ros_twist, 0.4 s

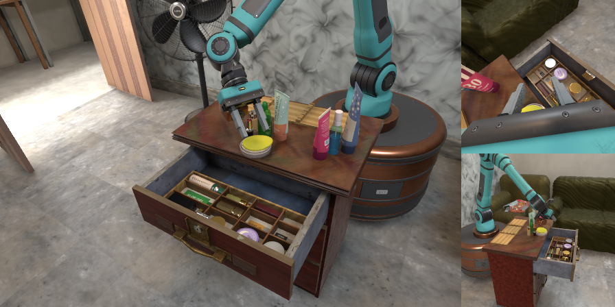R 777 65 740, 16 68 -72, 97 -23 0, 52. Camera 1217 555 1152, -47 -65 -59, -77 63 -8

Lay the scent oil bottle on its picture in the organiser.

twist: {linear: {x: -0.140, y: -0.224, z: 0.038}, angular: {x: 0.36, y: -0.07, z: 0.06}}
gripper: {position: 0.048}
